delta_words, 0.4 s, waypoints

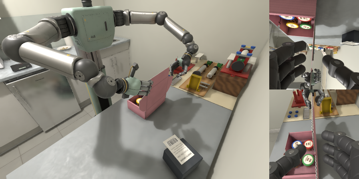R 35 329 485, 61 43 67, 73 3 -68, 26, tips 0 -22 145, 23 21 146, 0 21 146, -23 21 146. L 263 417 727, -60 53 -60, 71 2 -70, 27, tips 0 23 145, 23 -21 147, 0 -21 147, -23 -21 146. Base. Camera 613, -2 59 80, 100 4 0

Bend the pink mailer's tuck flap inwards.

R right 3 down 1 away 4 tipaway 0 close 4t500503500i500497500m500497500r500497500 L left 3 down 3 near 3 close 4t500497500i500503500m500503500r500502501 B500500500
